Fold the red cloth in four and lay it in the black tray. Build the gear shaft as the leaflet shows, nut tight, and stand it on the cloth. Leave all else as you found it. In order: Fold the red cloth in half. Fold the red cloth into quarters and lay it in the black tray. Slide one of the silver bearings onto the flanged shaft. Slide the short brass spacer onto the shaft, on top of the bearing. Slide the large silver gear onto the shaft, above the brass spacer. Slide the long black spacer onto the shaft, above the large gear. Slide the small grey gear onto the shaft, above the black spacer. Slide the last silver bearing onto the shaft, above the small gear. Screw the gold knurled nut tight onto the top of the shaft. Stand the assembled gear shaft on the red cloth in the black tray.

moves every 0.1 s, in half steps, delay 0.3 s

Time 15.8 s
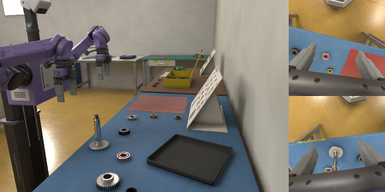C516 R416572482500600500519500598094e346531439 L442566565500600500520500598094e420506645

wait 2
L502500497498500499500
L507502490496500495500
L513504482492502491500
L518506473490502487500
L522506464485502484500
L527504455482504481500e503500492
L529502445477504477500e503502492
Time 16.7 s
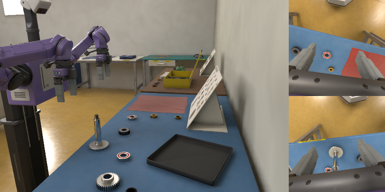C516 R416572482500600500519500598094e346531439 L444566563503600498520501598094e420506645

L528500433473506477500e504502491
L525496424467508475500e507506490
L522490414462510474500e507508490
L516482406457512475500e509510492
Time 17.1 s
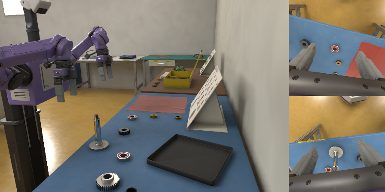C516 R416572482500600500519500598094e346531439 L448567555514598487522509597094e421507644

L507474398451514475500e510510490
L499462392445516476500e510510490
L490450387441518475500
L479440391435520476500
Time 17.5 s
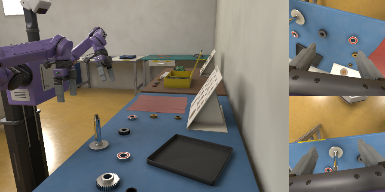C516 R416572482500600500519500598094e346531439 L453566541527590466530526592094e422508642

L471436405435518483500e514520501
L468442430438514496500e512518507
L472456454446506512500e511518508
L481472473452498527500e512520511
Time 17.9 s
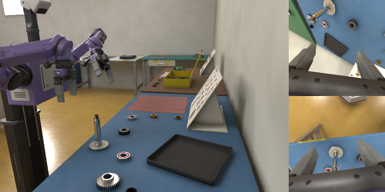C516 R416572482500600500519500598094e346531439 L452558521534567435545550574094e425510640

L490484487458494539500e510522513
L495492494463492545500e510522513
L492496497468494549500e510522513
L484498498471498551500e510522513
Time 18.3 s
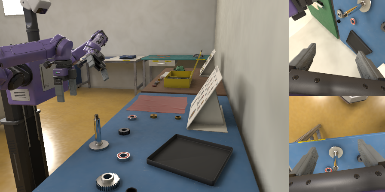C516 R416572482500600500519500598094e346531439 L447549510529542414545573551094e427513640

L474500498475502549500e509520512
L461500498478512546500e506516512
L438498498484524538500e503510510
L409496504495544524500e497498508
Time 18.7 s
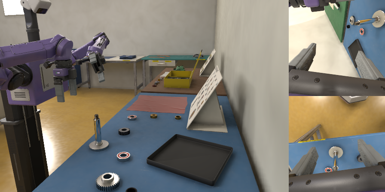C516 R416572482500600500519500598094e346531439 L445548509522530407519592534094e428517643

L385502513506560505500e491484506
L380516529520570487500e484474501
L389532547531570476500e481468498
L410548562540564470500e480466497
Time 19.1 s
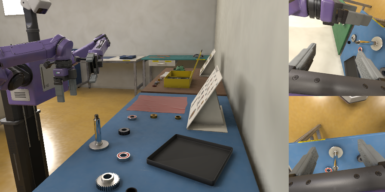C516 R416572482500600500519500598094e346531439 L435548509502523403500597523094e429519645

L435562576547558468500e480468497
L459568587551550466500e480470497
L483568592555542464500e480472497
L505562596556532462500e480472497
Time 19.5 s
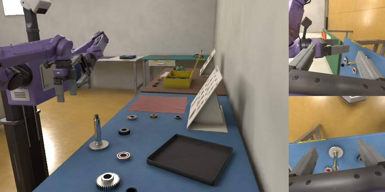C516 R416572482500600500519500598094e346531439 L415553516467540415523591534094e426514645

L523554595556526462500e481474496
L537544593555520461500e482474497
L548534589549516462500e482476494
L553524583546510462500e482478497
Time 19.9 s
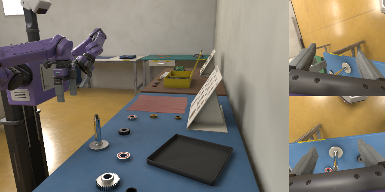C516 R416572482500600500519500598094e346531439 L410565532460572444552569551094e422509645

L553514575541508466500e484482498
L550506566537504468500e487484498
L548500556532504471500e488486496
L541496546527502475500e490488497
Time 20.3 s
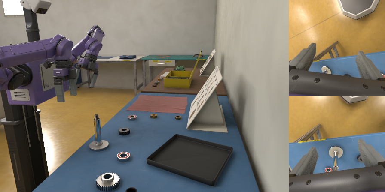C516 R416572482500600500519500598094e346531439 L418572549475593473570536561094e419505645

L533494535520500480500e491490498
L523496525514500485500e493492500
L515498516e496496499
L507498508504500495500e498498499
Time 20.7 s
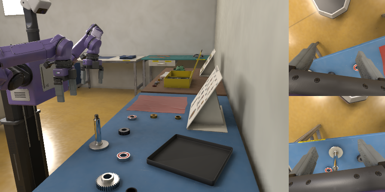C516 R416572482500600500519500598094e346531439 L427573560493600493576510564094e417503645

L502498501501500498500
hold
hold
hold
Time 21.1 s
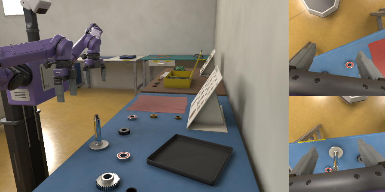C516 R416572482500600500519500598094e346531439 L430572563500600500576500565094e416502645

hold
B505500506
B515500517
B527501532
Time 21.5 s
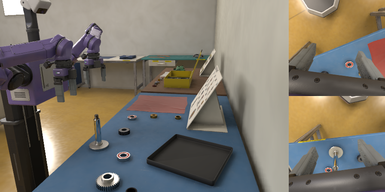C516 R416572482500600500519500598094e346531439 L430572563500600500576500565094e416502645

R510502503 L510504503 B537502545
B547502556
B555503564
R503500502 L500500503 B561504572
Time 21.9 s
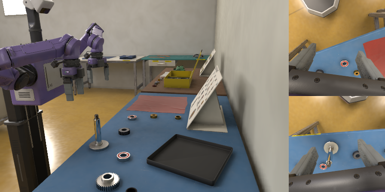C516 R428572486501600500513500599094e357531439 L437572568501600500572499569094e418502647

L500500503 B564505577
B566505577
B566505576
B563504573
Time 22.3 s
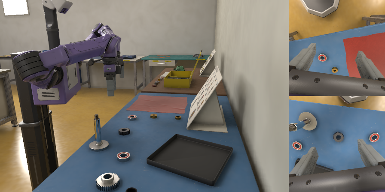C516 R467572503500600500494500600094e403531442 L460572585500600500557500582094e425502659

B558504567
B551503560
B542503550
B532502537
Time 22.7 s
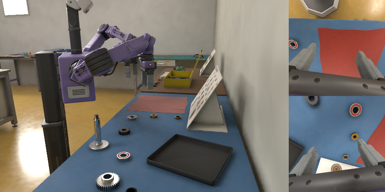C516 R507572532500600500472500596094e458531458 L482572610500600500538500592094e431502674

L495498496 B521501523
R494498495 B509501509
R493498492 L496496492
L495496494
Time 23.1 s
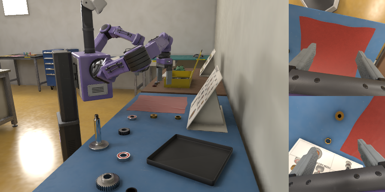C516 R527572554500600500459500591094e492531476 L491572627500600500525500597094e432502685

hold
hold
hold
hold
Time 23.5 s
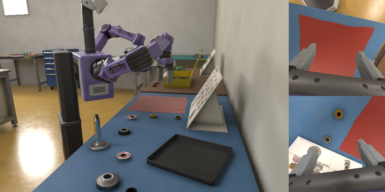C516 R527572553500600500459500591094e495531477 L491572627500600500525500597094e433502686

hold
hold
hold
hold
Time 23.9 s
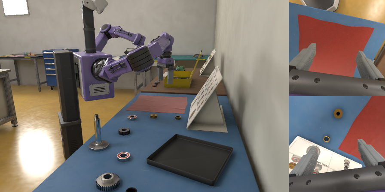C516 R528572554500600500459500591094e495531478 L492572628500600500524500597094e433502686

R508506513500484500460 L499530502500500500460
R515512526500466500460 L499562502500500500460
R523520543500448500465 L498596503500500500462e530530510
R530524553500438500500 L500610507e536538512
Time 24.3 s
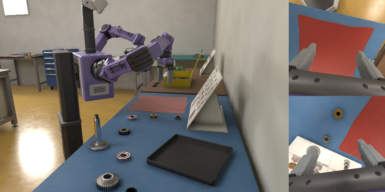C516 R528572554500600500458500591093e496531478 L492572628500600500524500597094e433502686

R532526557500432500500 L498606506e536538509
R532524557501430498500 L498588503e529532505
R533524555501430498500 L497554500
R532524554501432498500
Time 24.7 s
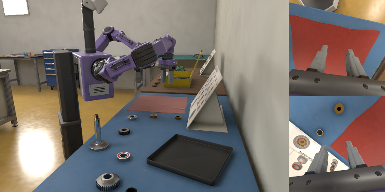C516 R532575562500600500431500573044e500528483 L491589628500600500524500597044e437506687

R533526555500432500500
R532526557501430498500e539512552
R532526557501430498500e537516553
R532526557501430498500e536520552
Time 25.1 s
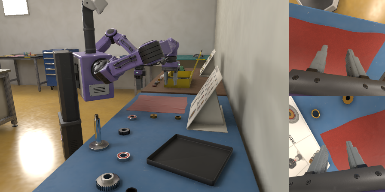C516 R538580572500600500407500537044e507526492 L491598629500600500524500597044e441510688

R533526555500430500500e532520554
R532524557503430500500
R532524557503430500500
R532524557501432498500
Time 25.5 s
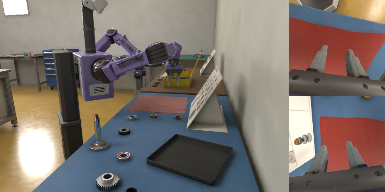C516 R544585582500600499400500494044e514529502 L491598629500600500524500597044e441510688

R533526555501432498500
R533526555501430498500e523532560
R533526555501430498500e519534557
R532524557501430498500e517536560
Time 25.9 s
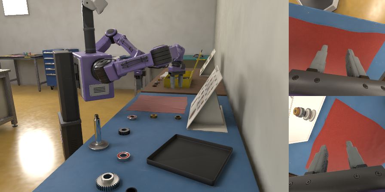C516 R549589592499600500412499452044e519532513 L491598629500600500524500597044e441510688

R533524555501432498500e514536564
R532524554501432498500
R528522549501440498500
R523518540501450498500
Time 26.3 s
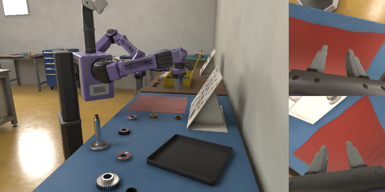C516 R555594603499600500441500419044e523538524 L491598629500600500524500597044e441510688

R515510524500470497500
hold
hold
R500500500500500500500
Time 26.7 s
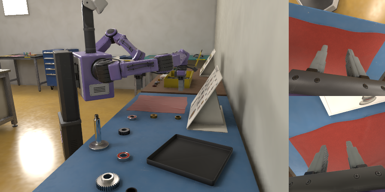C516 R560598611499600500473500404044e524543534 L491598629500600500524500597044e441510688

hold
hold
R492524497 L504526495500498500500
R485550494e502524484 L508552489
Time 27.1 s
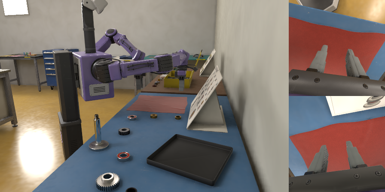C516 R560598612500600500476500403044e524544536 L491598629500600500524500597044e441510688

R476576492500498500500e503538480 L512576481
R476582492e503542482 L514580478500498500500
R478574493 L510572483
R484558495 L506560489
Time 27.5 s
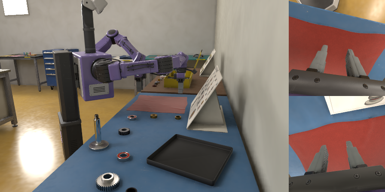C516 R559604611500600500476500403044e524545535 L492604628500600500524500597044e444511687

R490544497 L504546495e522526494
R496536499 L501538498e517524498
R498536499 L500532500e513522500
R500532500 L500530500
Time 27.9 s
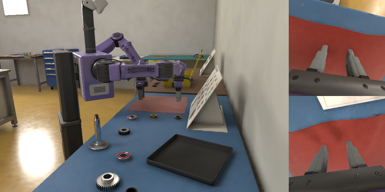C516 R555617610500600500477500403044e524552533 L494617625500600500523500597044e452517683

R500522500 L500522500
hold
hold
hold
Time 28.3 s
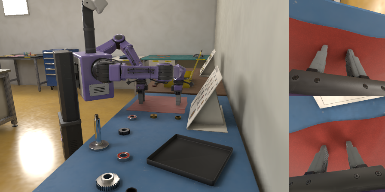C516 R555622610500600500477500403044e524555533 L494622624500600500523500597044e454521682

R501508498 L500508500
R501506498500500500490 L500506500500500503490
R501506498500500500490 L500506500500500503490
R500506500500500500490 L500506500500500500490
R500506500499500502490 L499506502500500500490
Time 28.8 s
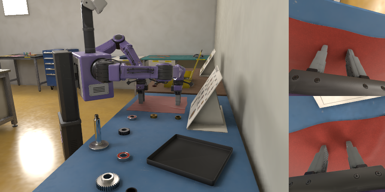C516 R555622610500600500477500403044e524555533 L494622624500600500523500597044e455521682

R502506501499500502490 L499506502500500500490
R502506501500500500490 L500506503500500500490
R501506498500500500490 L500506503500500500490
R501506498500500500493 L500506500500500500493
